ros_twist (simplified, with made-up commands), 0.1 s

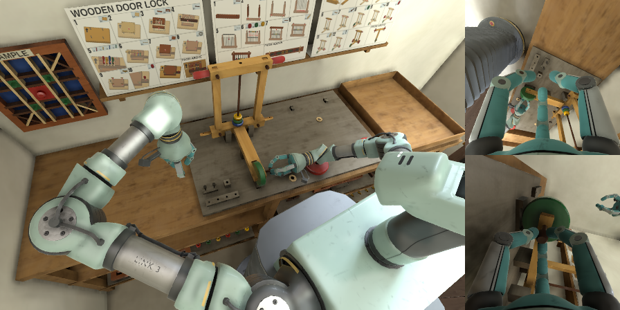R 444 -146 885, 20 97 -11, 32 4 95, 15, tips 0 -16 146, 13 8 146, -14 7 146. L 469 228 1165, 0 0 -100, 71 71 0, 28, tips 0 22 146, 19 -11 146, -19 -11 146. Base. Camera 69 275 1780, 49 -28 -83, -48 -88 2

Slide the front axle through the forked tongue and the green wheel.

right_twist: {linear: {x: 0.002, y: 0.022, z: 0.003}, angular: {x: 0.00, y: 0.00, z: 0.00}}
right_gripper: {position: 0.000}
right_thumb: {thumb_x: 0.000, thumb_y: 0.000, thumb_z: 0.000}
right_index: {index_x: 0.000, index_y: 0.000, index_z: 0.000}
right_middle: {middle_x: 0.000, middle_y: 0.000, middle_z: 0.000}
left_twist: {linear: {x: 0.000, y: 0.000, z: 0.000}, angular: {x: 0.00, y: 0.00, z: 0.00}}
left_gripper: {position: 0.027}
left_thumb: {thumb_x: 0.000, thumb_y: 0.000, thumb_z: 0.000}
left_index: {index_x: 0.000, index_y: 0.000, index_z: 0.000}
left_middle: {middle_x: 0.000, middle_y: 0.000, middle_z: 0.000}
cmd_vel: {linear: {x: 0.000, y: 0.000}, angular: {z: 0.00}}
